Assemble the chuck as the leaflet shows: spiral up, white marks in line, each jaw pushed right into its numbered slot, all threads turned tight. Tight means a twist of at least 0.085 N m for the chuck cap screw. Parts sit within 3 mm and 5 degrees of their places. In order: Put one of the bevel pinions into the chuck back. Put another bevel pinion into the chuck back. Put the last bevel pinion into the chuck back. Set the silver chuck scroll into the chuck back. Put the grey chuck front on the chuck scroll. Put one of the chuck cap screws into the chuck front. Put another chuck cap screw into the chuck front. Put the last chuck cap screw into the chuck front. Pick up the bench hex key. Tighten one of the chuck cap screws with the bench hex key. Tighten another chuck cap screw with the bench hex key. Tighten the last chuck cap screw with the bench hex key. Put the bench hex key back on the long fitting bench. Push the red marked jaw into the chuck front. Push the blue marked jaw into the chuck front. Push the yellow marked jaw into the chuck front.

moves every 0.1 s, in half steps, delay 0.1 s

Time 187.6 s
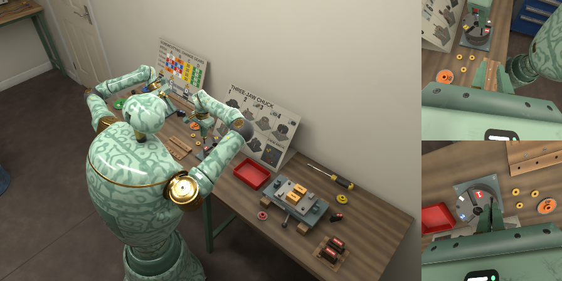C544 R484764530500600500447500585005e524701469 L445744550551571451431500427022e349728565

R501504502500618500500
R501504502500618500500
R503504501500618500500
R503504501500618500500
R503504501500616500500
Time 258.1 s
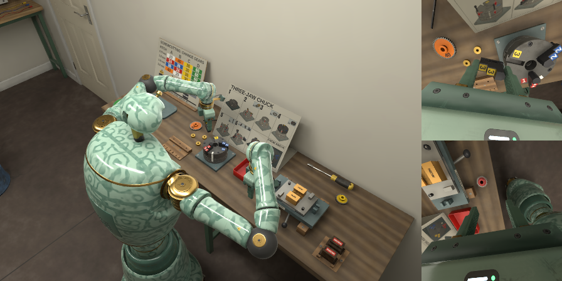C544 R538749434500600500430500429057e533718366 L490769550500600500529500404050e419714568

L498532501
hold
hold
hold
L502502499
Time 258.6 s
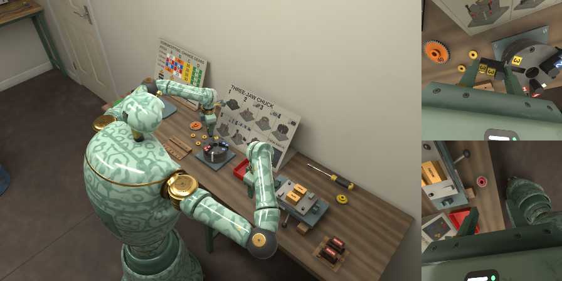C544 R538748434500600500430500429057e533718365 L490775550501600500529500404050e420718567

L505506497501500502500
hold
hold
L498496496
L501496493
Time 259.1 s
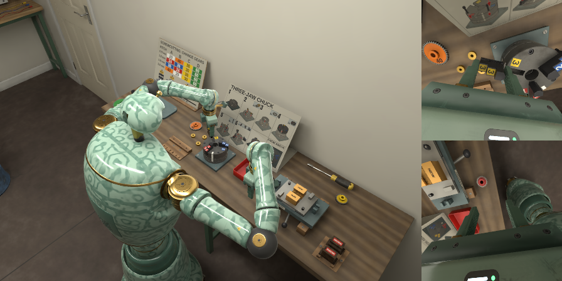C544 R538748434500600500430500429057e533718365 L491776549500600501529501404050e422719567

L502498492
L501498493
L500500496
hold
L500502496
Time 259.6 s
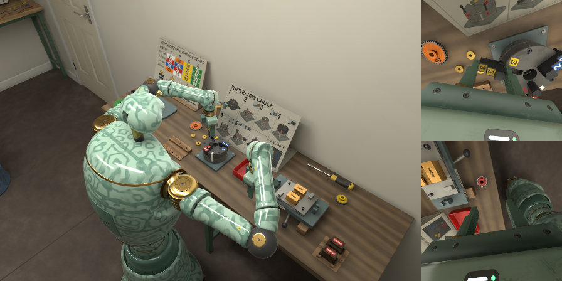C544 R538748434500600500430500429057e533718366 L492776548500600501529501404050e422719566

hold
L499502498
L499504498
hold
L499506498
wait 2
L501504490495502498500
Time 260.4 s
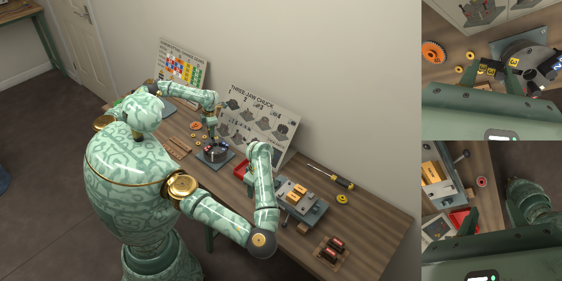C544 R538748434500600500430500429057e533718365 L492776548500600501529501404050e422719566

L504502482490502499500
L507500476493500499500
L508500468
L511500458
L513500449
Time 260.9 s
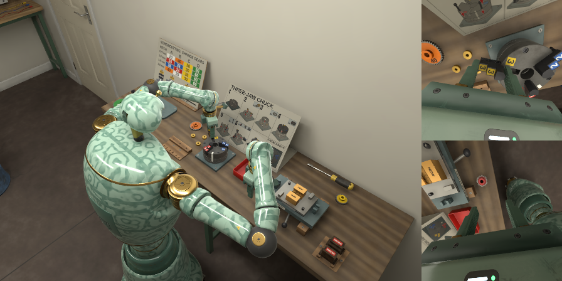C544 R538748435500600500430500429057e533718366 L492776546500600499529499404050e424719565

L513500449492500498500
L512500452
L511500458
L510500460
hold
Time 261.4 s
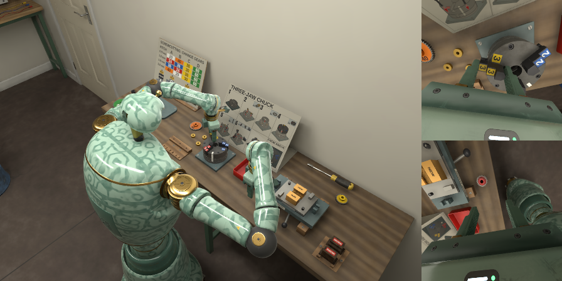C544 R538748435500600500430500429057e533718366 L494776539500600500529500404050e427718563

hold
L505500479
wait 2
L501500490496500500500
L500500500500500500510
L500500500500500500507
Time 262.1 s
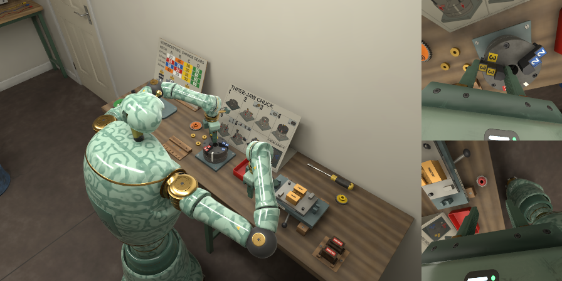C544 R538748434500600500430500429057e533718365 L495776537500600500529500404060e428718563

L499496503500500500500
L497474504
L495448498500500500493
L475432479
L450430463
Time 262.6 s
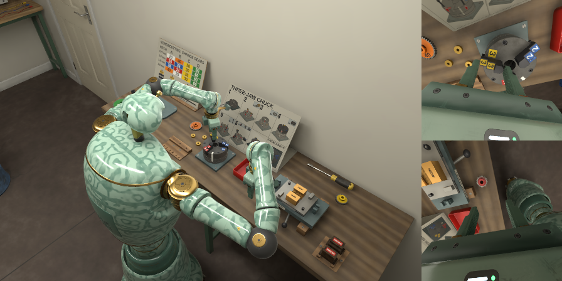C544 R538748434500600500430500429057e533718365 L494769537500600501529500404050e427714563

L432440451
L423452442
L419456440
L423458442499500503500e468456499
L438466454e477468499
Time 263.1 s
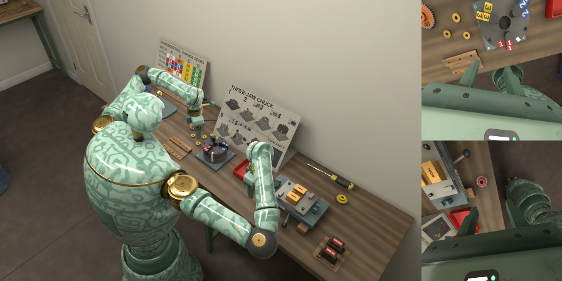C544 R538748434500600500430500429057e533718365 L473752521501600501529501404050e416697565

L457476467
L476488481
hold
hold
hold
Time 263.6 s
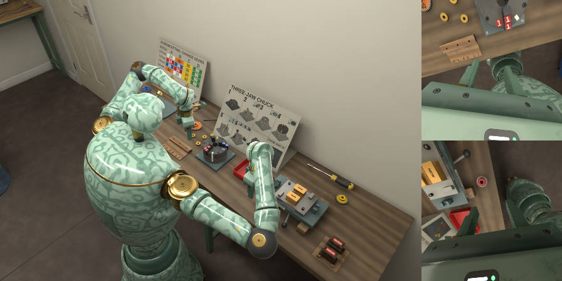C544 R538748434500600500430500429057e533719366 L467749517500600500529500404050e414693565

hold
hold
hold
hold
hold
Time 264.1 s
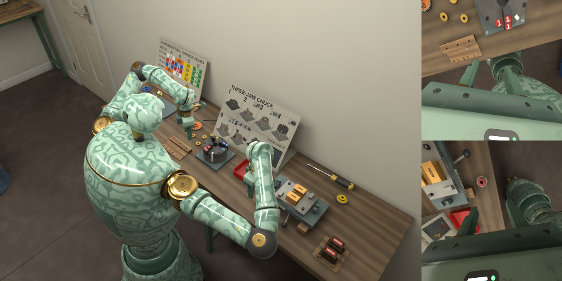C544 R538748434500600500430500429057e533719366 L467749517500600500529500404050e414693565

hold
hold
hold
hold
hold
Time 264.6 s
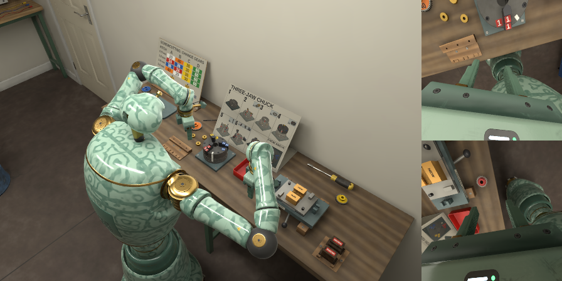C544 R538748434500600500430500429057e533719366 L468749517500600500529500404050e414693565

done
